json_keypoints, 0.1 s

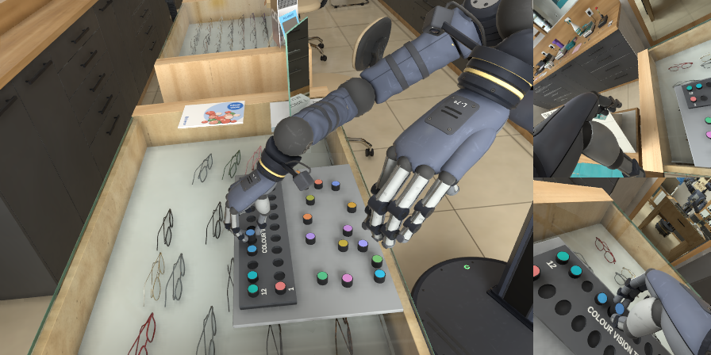R 690 -206 848, 2 -1 -100, 98 -18 2, 15, tips 15 32 125, 24 62 125, 6 62 125, -10 41 61, -22 41 55. L 601 112 1115, 0 0 -100, -100 0 0, 96, tips 15 12 123, 21 -106 124, 4 -106 125, -13 -107 122, -28 -104 102. Base. Camera 886 356 1435, -32 -73 -61, -88 46 -9
{"right": {"points": [687.9, -205.0, 968.2, 673.0, -202.6, 847.9, 707.3, -208.9, 848.5], "thumb": [15.2, 32.2, 124.5], "index": [24.0, 62.4, 125.2], "middle": [6.4, 61.7, 125.4], "ring": [-10.3, 40.9, 61.0], "little": [-21.6, 40.6, 55.2]}, "left": {"points": [600.7, 112.4, 1235.5, 542.5, 112.3, 1115.5, 658.5, 112.4, 1115.4], "thumb": [15.1, 12.0, 123.1], "index": [21.1, -105.7, 124.2], "middle": [4.0, -106.2, 125.3], "ring": [-12.5, -106.9, 121.5], "little": [-28.1, -104.4, 102.2]}, "base": [0.0, 0.0, 0.000]}

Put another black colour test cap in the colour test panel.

{"right": {"points": [686.9, -205.1, 961.3, 679.3, -204.0, 841.2, 699.0, -207.6, 841.6], "thumb": [15.8, 36.3, 123.5], "index": [23.6, 59.8, 124.4], "middle": [6.3, 60.2, 124.2], "ring": [-10.5, 41.2, 60.9], "little": [-21.3, 40.6, 55.2]}, "left": {"points": [600.5, 112.3, 1235.7, 542.3, 112.2, 1115.8, 658.3, 112.3, 1115.6]}, "base": [0.1, 0.0, 0.000]}
